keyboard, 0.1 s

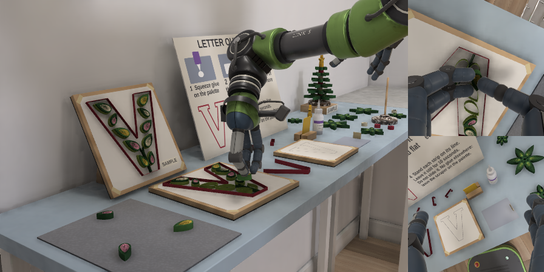R 385 125 1199, -47 78 42, 83 24 50, 126, tips 0 -75 146, 12 74 147, -12 74 147. L 76 284 829, 5 99 -13, -39 -10 -91, 3, tips 0 10 130, 12 -10 130, -12 -10 131. Base. Camera 330, 0 24 97, 100 1 0

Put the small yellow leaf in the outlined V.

L> x3
